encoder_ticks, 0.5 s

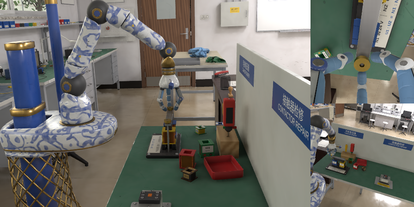R joints 14 21 21 109 -9 52 -148, 485 26 153, 1 0 -100, -93 36 -1, 36, tips 0 -26 146, 23 13 146, -23 13 146. Torso joints 511. Base. Camera 575 -1365 545, -11 96 -26, 99 10 -4
2203,2284,2282,3284,1944,2638,367,36,0,-26,146,23,13,146,-23,13,146,511,0,0,2048

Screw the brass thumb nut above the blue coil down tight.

2199,2283,2278,3283,1945,2640,384,17,0,-15,146,13,8,146,-13,8,146,511,0,0,2048
